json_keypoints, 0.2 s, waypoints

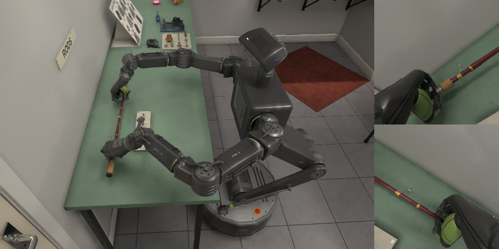R 649 -200 829, -20 19 -96, 98 3 -20, 0, tips 15 39 105, 19 56 107, 7 45 63, -10 43 56, -22 42 51. L 662 150 833, 25 -6 -97, -96 7 -26, 3, tips 18 -36 105, 18 -62 108, 6 -45 62, -10 -43 56, -22 -42 51. Base. Camera 408 835 1741, -6 -68 -73, -100 8 1
{"right": {"points": [673.5, -222.5, 944.4, 639.2, -200.4, 831.1, 658.8, -199.9, 827.0], "thumb": [15.0, 39.3, 104.6], "index": [18.9, 56.3, 107.4], "middle": [6.5, 45.3, 62.6], "ring": [-9.8, 42.5, 55.8], "little": [-22.0, 41.7, 50.9]}, "left": {"points": [632.1, 157.1, 948.6, 651.3, 151.2, 829.8, 673.5, 149.7, 835.7], "thumb": [17.6, -35.9, 105.3], "index": [17.8, -62.5, 107.7], "middle": [6.4, -45.3, 62.5], "ring": [-10.3, -43.0, 56.0], "little": [-22.0, -41.7, 50.7]}, "base": [0.0, 0.0, 0.000]}

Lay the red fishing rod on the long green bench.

{"right": {"points": [673.6, -224.3, 944.1, 639.1, -202.4, 830.8, 658.8, -201.8, 826.8], "thumb": [22.2, 66.1, 81.8], "index": [25.6, 27.9, 82.6], "middle": [6.5, 44.5, 63.1], "ring": [-10.0, 42.0, 56.1], "little": [-21.7, 41.7, 50.9]}, "left": {"points": [632.1, 159.4, 948.4, 652.7, 153.9, 829.9, 672.0, 152.6, 835.0], "thumb": [22.2, -63.0, 83.5], "index": [25.9, -30.7, 82.8], "middle": [6.5, -44.5, 63.0], "ring": [-10.6, -42.5, 55.6], "little": [-21.6, -41.7, 50.6]}, "base": [0.1, 0.0, 0.000]}
